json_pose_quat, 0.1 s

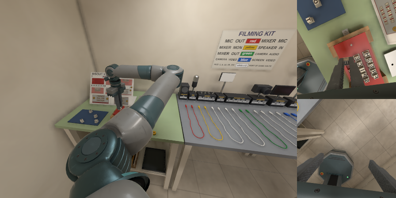R 514 -96 257, 0 0 -100, 0 -100 0, 128. L 214 690 112, 0 1 -100, 81 59 0, 15. Base. Head 60 31. Camera 101 79 526, 43 74 -51, 86 -50 0
{"right": {"position": [0.514, -0.096, 0.257], "rotation": [0.001, 1.000, -0.001, -0.001], "gripper": 0.128}, "left": {"position": [0.214, 0.690, 0.112], "rotation": [0.004, -0.455, -0.890, -0.004], "gripper": 0.015}, "base": [0.000, 0.000, 0.000], "head": [1.045, 0.535]}

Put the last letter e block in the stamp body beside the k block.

{"right": {"rotation": [0.000, 1.000, 0.000, 0.000]}, "left": {"position": [0.240, 0.666, 0.104], "rotation": [0.001, -0.339, -0.941, 0.001], "gripper": 0.000}}
